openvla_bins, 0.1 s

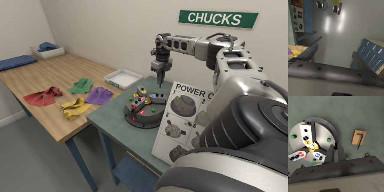R 89 -80 717, 0 81 59, 74 -39 54, 12. L -366 68 -7, 0 81 58, -61 46 -65, 110. Base. Head -53 36. Camera 1359, 0 -81 -58

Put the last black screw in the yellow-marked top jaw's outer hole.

110 122 123 128 127 127 0 128 128 128 128 128 128 255 128 128 128 128 128
